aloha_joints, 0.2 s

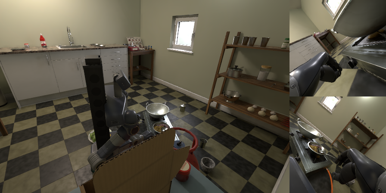R joints -18 -55 -13 135 -9 -12 -1, 279 -50 337, 47 25 -85, 75 40 53, 31, tips 15 24 124, 21 69 126, 4 70 126, -13 70 121, -28 72 109. L joints 72 2 -24 58 48 16 -42, 368 581 99, 29 50 -82, -40 -72 -57, 0, tips 14 -43 123, 22 -51 126, 4 -51 125, -13 -51 122, -27 -53 109. Torso joints 16. Base. Camera -72 -959 1241, 28 85 -44, 95 -30 3
[1.255, 0.033, -0.426, 1.021, 0.837, 0.285, -0.725, 0.00, 0.014, -0.043, 0.123, 0.022, -0.051, 0.126, 0.004, -0.051, 0.125, -0.013, -0.051, 0.122, -0.027, -0.053, 0.109, -0.319, -0.961, -0.228, 2.361, -0.166, -0.214, -0.024, 0.32, 0.015, 0.024, 0.124, 0.021, 0.069, 0.126, 0.004, 0.070, 0.126, -0.013, 0.070, 0.121, -0.028, 0.072, 0.109, 0.016, 0.000, 0.000, 0.000]

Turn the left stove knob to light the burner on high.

[1.198, 0.082, -0.446, 0.945, 0.927, 0.346, -0.760, 0.00, 0.015, -0.045, 0.123, 0.022, -0.049, 0.126, 0.004, -0.050, 0.124, -0.013, -0.051, 0.122, -0.027, -0.054, 0.109, -0.319, -0.961, -0.228, 2.361, -0.166, -0.214, -0.024, 0.31, 0.015, 0.024, 0.124, 0.021, 0.069, 0.126, 0.004, 0.070, 0.125, -0.013, 0.069, 0.121, -0.028, 0.071, 0.109, 0.016, 0.000, 0.000, 0.000]
